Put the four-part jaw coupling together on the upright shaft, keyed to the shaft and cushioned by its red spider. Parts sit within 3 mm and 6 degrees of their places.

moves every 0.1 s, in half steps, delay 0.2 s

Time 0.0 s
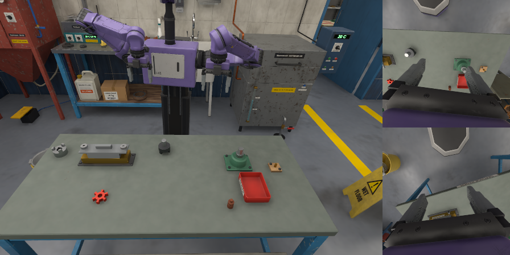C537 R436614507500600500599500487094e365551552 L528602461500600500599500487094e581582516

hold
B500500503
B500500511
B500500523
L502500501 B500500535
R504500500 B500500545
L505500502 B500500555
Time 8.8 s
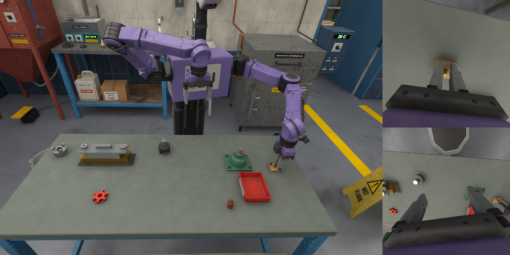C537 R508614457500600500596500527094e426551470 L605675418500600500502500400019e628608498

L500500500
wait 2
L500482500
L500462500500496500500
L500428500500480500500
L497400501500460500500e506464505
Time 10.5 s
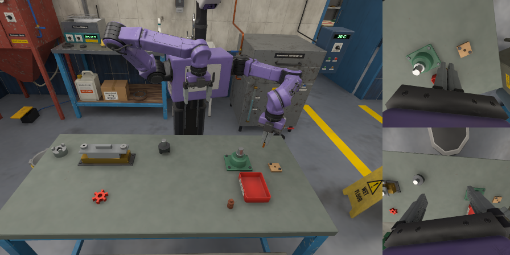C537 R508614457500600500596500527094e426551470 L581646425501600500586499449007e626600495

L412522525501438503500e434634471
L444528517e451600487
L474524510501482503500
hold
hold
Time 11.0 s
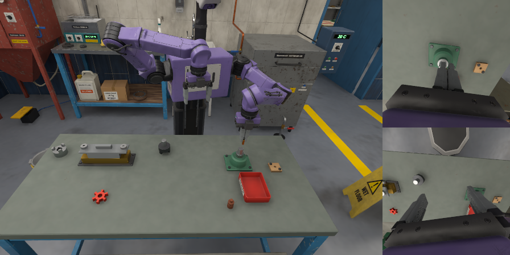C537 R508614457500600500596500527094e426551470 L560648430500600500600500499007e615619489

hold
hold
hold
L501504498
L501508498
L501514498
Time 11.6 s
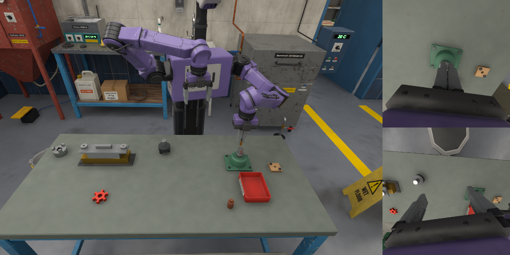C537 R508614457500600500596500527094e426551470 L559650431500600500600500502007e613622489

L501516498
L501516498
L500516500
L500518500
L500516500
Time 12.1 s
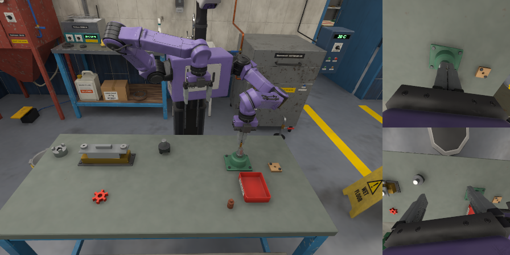C537 R508614457500600500596500527094e426551470 L559652431500600500600500502007e613624489

L500514500
L500516500
L500516500
L500516500
L500516500
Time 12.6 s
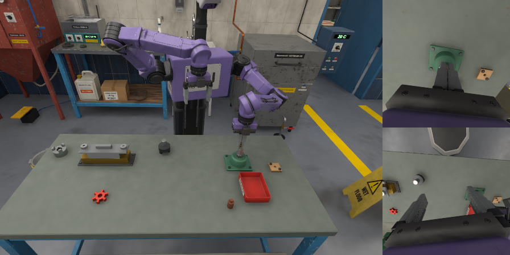C537 R508614457500600500596500527094e426551470 L559655431500600500600500502007e613626490

L500516500
hold
hold
hold
hold
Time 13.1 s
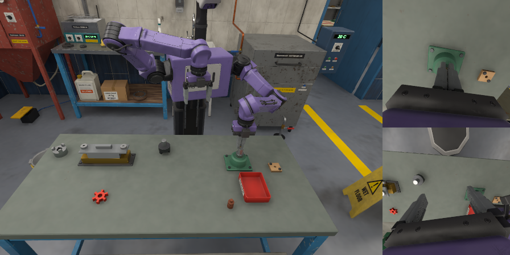C537 R508614457500600500596500527094e426551470 L559658431500600500600500501007e613628490

L498502499500500500514
hold
hold
L500500500
L500492504500500500511
L500476511
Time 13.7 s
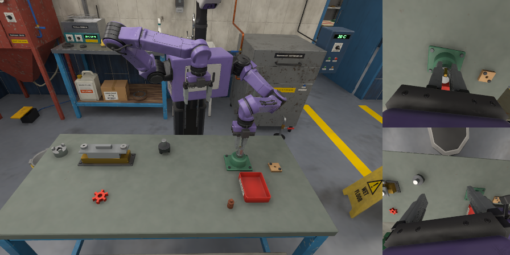C537 R508614457500600500596500527094e426551470 L559658431500600500600500501021e613628490

L501460513e506484496
L501450512
L501454507
hold
L499484502500500500503
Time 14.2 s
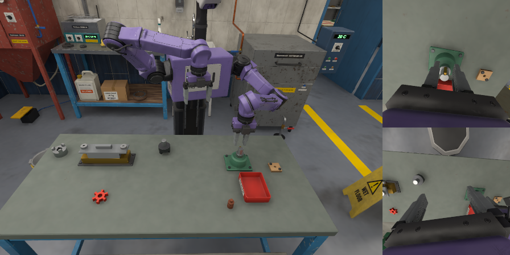C537 R508614457500600500596500527094e426551470 L559654432500600500600500501032e614626490

hold
hold
hold
hold
hold
R482504496 L516500509
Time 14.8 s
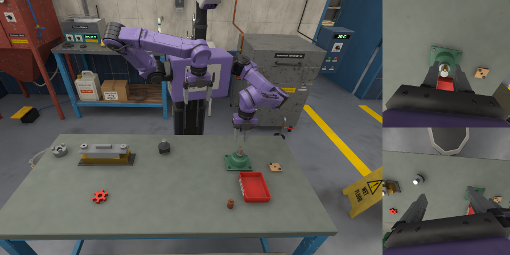C537 R508614457500600500596500527094e426551470 L559650433500600500600500501035e614624489

R458510490 L533498519
R426516480 L561496536
R399522475500498500500e407556518 L581492549
R379526472e391576524 L599492562
R366530471500496500497e385594532 L610490569
R362532471e386618535 L615492571501500498500
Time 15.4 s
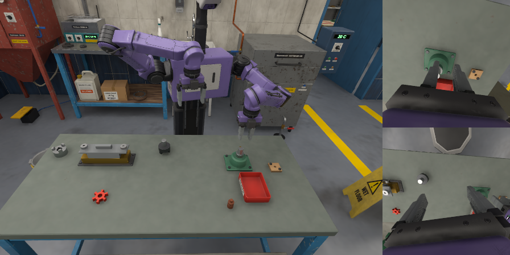C537 R502616455500600500596500527094e417555472 L565650436500600500600500501035e620624495

R359532472499494502500e393636540 L617490572
R358534474e406650544 L619490573
R356534475501496503500e419656554 L619490573
R357534478501496503500 L613490570e555466617
R356534480501496503497 L605490564e548452613
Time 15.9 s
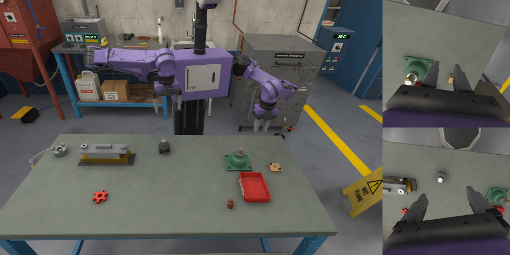C537 R473622448501600500595499530091e395578479 L588648451500600499600500501035e635623514

R356534480499494502500 L586492553e534450592
R355534481e478616580 L565494540e524456574
R353534481499496502500e487588584 L540496524
R352534482500496504500e487558588
R351532486500496504500e492540586
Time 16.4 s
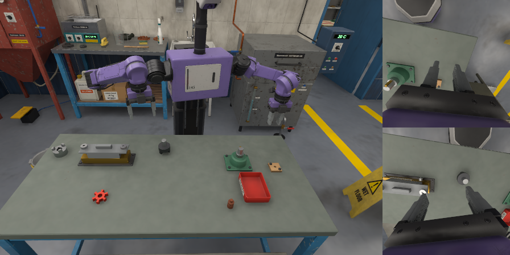C537 R446628444502600500594498533088e385608492 L607646462500600500600500501035e644615534

R350532488500496504497e495526581
R351532491e497520575 L500500500
R351532491499496502500e499514565
R352532493499496502500e501508553
R352532493499494502500e502504540
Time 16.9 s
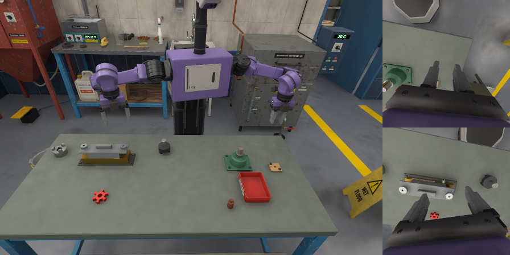C537 R417635441501600500593499536085e383617508 L610646464500600500600500502035e645613537

R352532493e501498533
R352532493501496503500e499492522
R352532493499496502500e499490513
R352532493499494502500
R352530493
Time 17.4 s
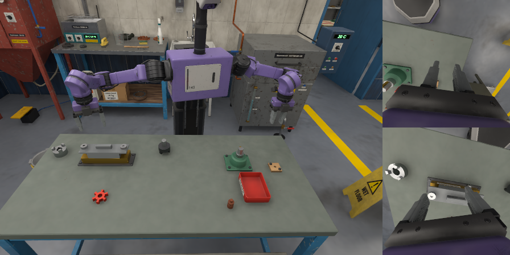C537 R389641439501600500592499538085e384618517 L610646464500600500600500502035e645613537

R352532493498496504500
R356540493498496504500
R365554494
R388574496499496502500
R414590497
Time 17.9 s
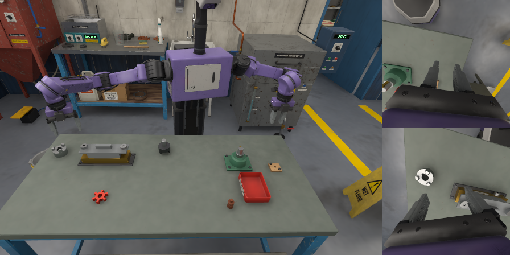C537 R361648438501600500591499541085e384618514 L610646464500600500600500502035e645613537

R446588498e507526484
R470572498e508526492
R487546499
hold
hold
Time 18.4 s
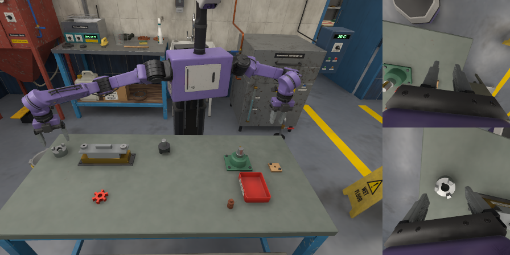C537 R345663437501600500590499543085e385622509 L610646464500600500600500502035e645613537

R500502500
hold
hold
R500514500502500501496
R500528500502500501489
R502544501
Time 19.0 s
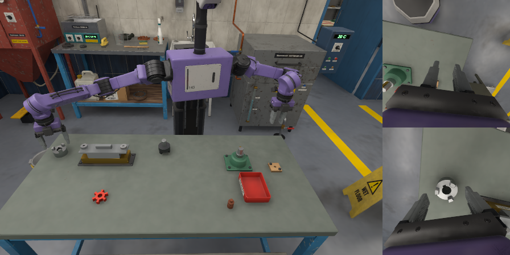C537 R344666437500600500590500543085e385624509 L610646464500600500600500502035e645613537

R503550499500500500497
R502546501
R500534500
R500520500
R500510500
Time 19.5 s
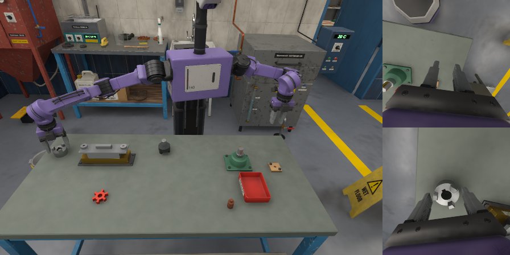C537 R345673437500600501590500543071e386625509 L610646464500600500600500502035e645613537

hold
R500502500500500500475
hold
hold
hold
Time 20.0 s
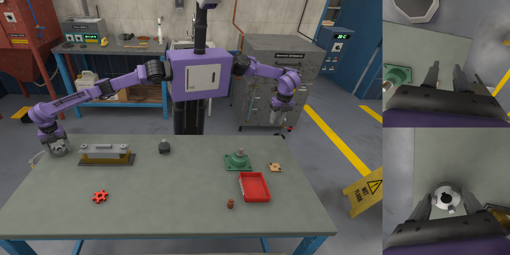C537 R345676437500600500590500543058e386626510 L610646464500600500600500502035e645613537

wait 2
R500482500
R500462500e499496497
R501428498
R504398500
R518372499
R536366498499502502500
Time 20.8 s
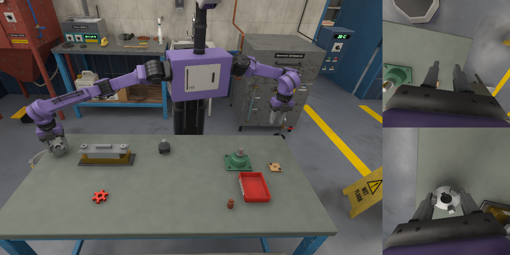C537 R344671437500600501590499543059e386625509 L609646464500600500600500502035e645613537

R570382496499504502500
R602412493500508500500e496482520
R630446492500510500500
R646472493501512498500
R652486493501514498500
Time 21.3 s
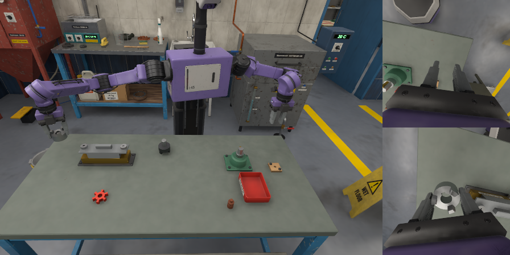C537 R355649436499600500591501540059e384619511 L609646464500600500600500502035e645613537

R655492492501514498500
R654494494501516498500
R656496493501516498500
R656496493501516498500e496484485
R656496493501514498500
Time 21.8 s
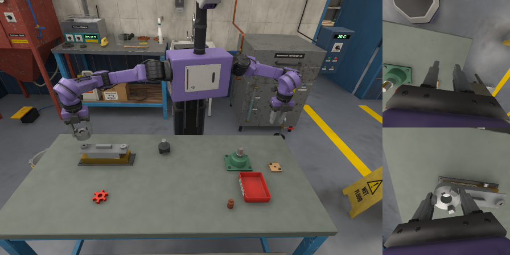C537 R384647434499600500595501532059e383616515 L610646464500600500600500502035e645613537

R655496492498514499500
R655496492500514500500
R654496494500516500500
R656496495501516498500
R656496495499516497500
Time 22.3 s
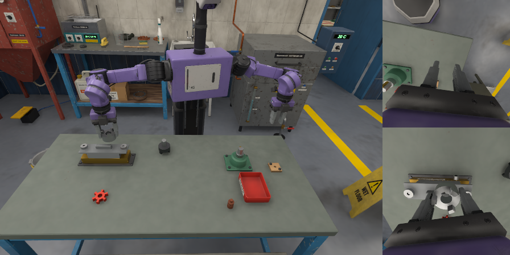C537 R413647433499600500598501522059e383612509 L610646464500600500600500502035e645613537

R656496493499514497500
R655494492499514497500
R655494492501514498500
R655494492500516500500
R654496494500516500500
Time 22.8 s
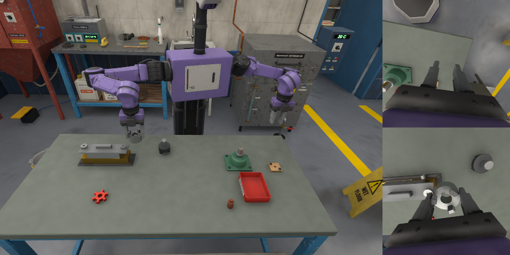C537 R443647431500600500599500512059e385604493 L610646464500600500600500502035e645613537

R654496494498516499500
R654494494499514497500
R655494492499514497500
R655494492499516497500e606454399
R655494492500516500500e617464403
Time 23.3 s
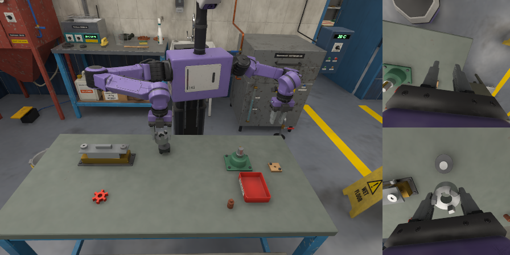C537 R473646430499600500600501502059e396594470 L610646464500600500600500502035e645613537

R656494493500516500500e624470413
R656494495499516497500e632470425
R656494495499514497500e637468438
R654494494499514497500e641474449
R655494492498514499500e645480459
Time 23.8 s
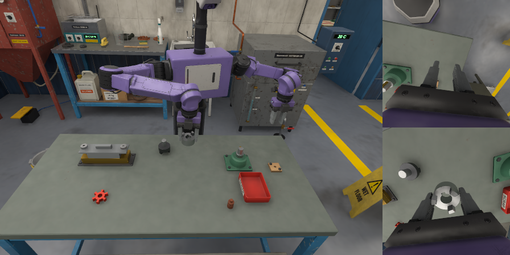C537 R502646428499600500600501492059e419586452 L610646464500600500600500502035e645613537

R655496492498516499500e647488469
R655496492499516497500e649494481
R655494492499514497500e648500492
R652496493499512497500e650504503
R643502494e644514511
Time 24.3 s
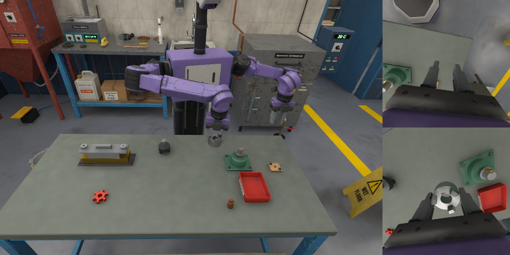C537 R532646426499600500598501482059e448582443 L610646464500600500600500502035e645613537

R629510496498506499500e630522518
R596520497e597526517
R561524496e562522512
R529520498499502497500
hold
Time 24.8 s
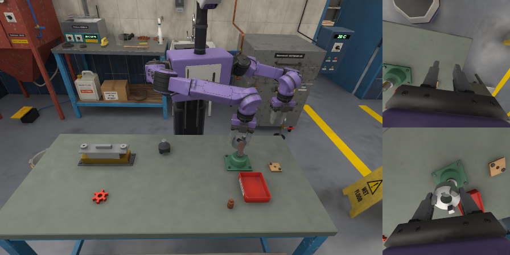C537 R557648425499600500597501477059e475585445 L610646464500600500600500502035e645613537

hold
hold
hold
hold
R498500499
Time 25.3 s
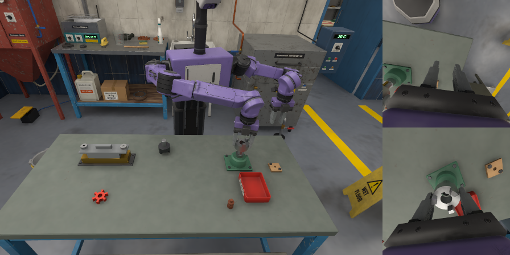C537 R559651425500600500597500477059e478587446 L610646464500600500600500502035e645613537

R498504499
R498510499
R500512500
R502512501
R502512501
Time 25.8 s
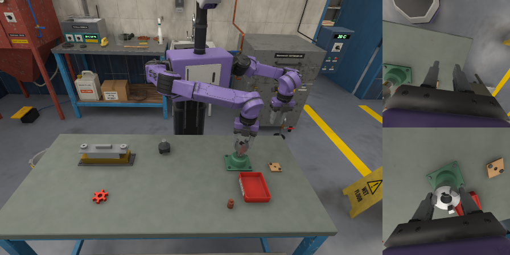C537 R559652425500600500597500477059e478588446 L610646464500600500600500502035e645613537

R499510502
R499512502
R499512502
R500512500
R500512500
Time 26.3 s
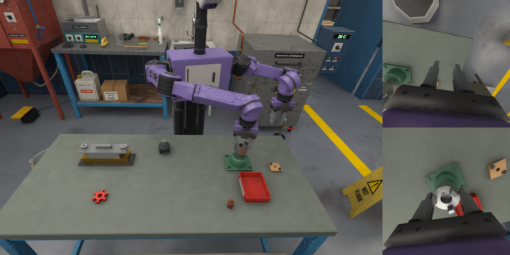C537 R559655425500600500597500477059e479589446 L610646464500600500600500502035e645613537

R499512502
R499512502
R499510502
R500506500
hold
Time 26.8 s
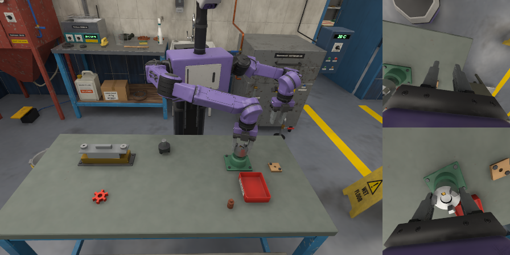C537 R559658425500600500597500477059e479590446 L610646464500600500600500502035e645613537

hold
hold
R500496500
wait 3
R500500500500500500514
hold
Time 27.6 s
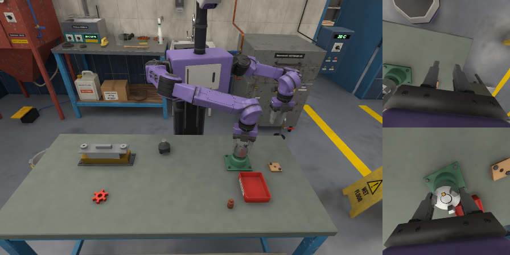C537 R559659425500600500597500477059e479591446 L610646464500600500600500502035e645613537

R499500502500500500504
R499490502
R497476501500500500507
R498456499
R498440499
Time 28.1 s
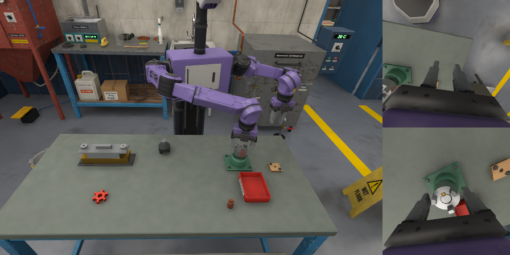C537 R559658425500600500597500477077e479590446 L610646464500600500600500502035e645613537

R500436500e498472505
R499444502e500478504
R499462502
hold
R500492500
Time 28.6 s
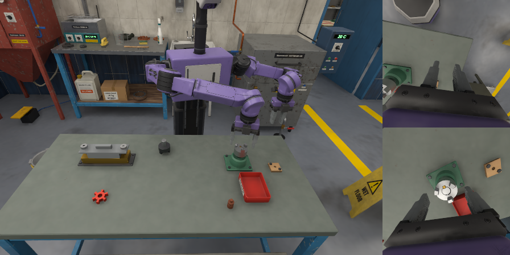C537 R559648425500600500597500477084e478585446 L610646464500600500600500502035e645613537

hold
hold
hold
R481500494
R458502486
R424502473500502500500e429494482
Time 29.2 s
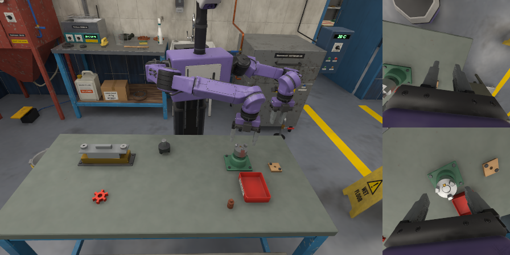C537 R559646425500600500597500477084e478584447 L610646464500600500600500502035e645613537

R395502464500504500500e402496478
R373504456500506500500e386498480
R363504454500506500500e377500487
R359504453500508500500e377502496
R357504452499508502500e380504504
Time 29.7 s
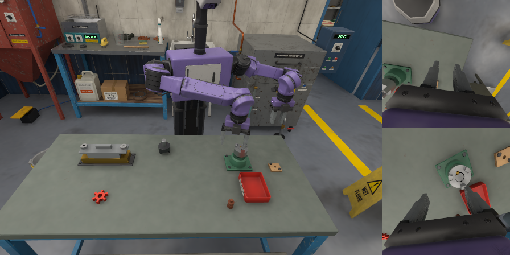C537 R545646420500600500597500475084e465583444 L610646464500600500600500502035e645613537

R355506451501508503500e383506511
R355504451501508503500e387508518
R355504451502508501500e392512522
R355504451500510500497e398512527
R355506453500510500500e403516531
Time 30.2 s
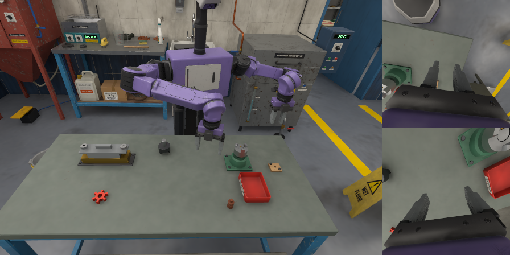C537 R518647410500600500596500470084e441584444 L610646464500600500600500502035e645613537

R356506454499510502500e410518534
R357504452501508503500e418520536
R357504452501508503500e427520535
R357504452502508501500e434520536
R357506452500510500500e440516537
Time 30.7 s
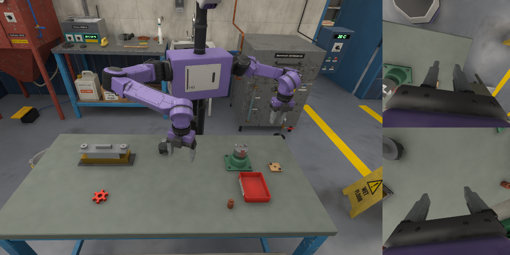C537 R490648401500600500593499464081e422587450 L610646464500600500600500502035e645613537

R357506452500510500500e448518534
R357504452499510502500e455516532
R357504452499508502500e464514528
R357504452499508502500e470514524
R357504452500508500500e477514518
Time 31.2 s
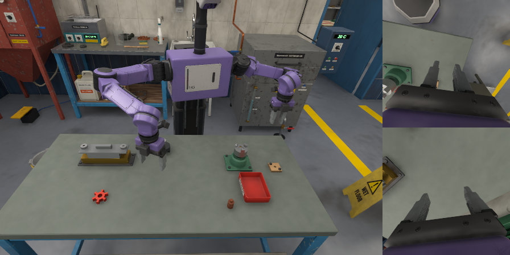C537 R465649392501600500591499460081e410591457 L610646464500600500600500502035e645613537

R357506452500508500500e484516511
R356506454499510502500
R359512453499508502500
R368534457499508502500
R384562461499508502500
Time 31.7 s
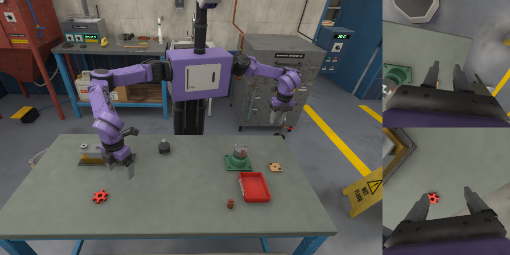C537 R437650382501600500589499454081e406594460 L610646464500600500600500502035e645613537

R416592472499508502500
R447608481
R476602489
R491582496e509534491
R498552499
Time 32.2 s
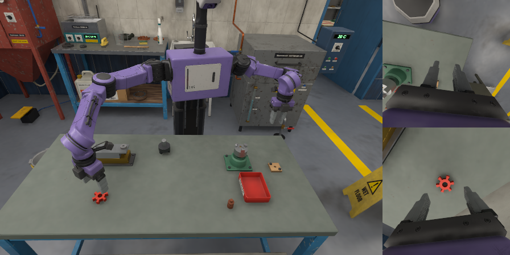C537 R413662374500600501586500449081e408598457 L610646464500600500600500502035e645613537

hold
R503508499
hold
hold
hold
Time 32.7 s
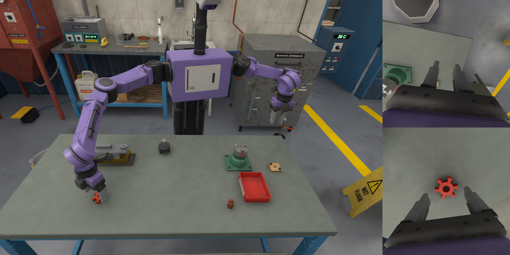C537 R412673373500600500586500449081e409603456 L610646464500600500600500502035e645614537

R502514501500500500493
R502528501500500500488
R502536501
R500534500
R500522500
hold
